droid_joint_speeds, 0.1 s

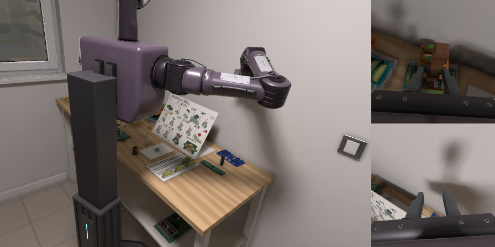R joints 87 74 -72 109 -55 -11 104, 618 -287 447, 75 23 -62, 30 -96 0, 37. L joints 74 39 -99 54 -30 -11 106, 742 346 144, 62 3 -78, 6 -100 0, 37. Torso joints 930. Base. Camera -587 -628 721, 80 44 -40, 52 -85 10

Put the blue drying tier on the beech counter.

[-0.04, -0.01, -0.02, 0.00, 0.00, -0.04, 0.04, 0.66, 0.03, 0.10, 0.02, 0.18, -0.04, -0.07, 0.03, 0.66, 0.000, 0.000, 0.000, 0.00]
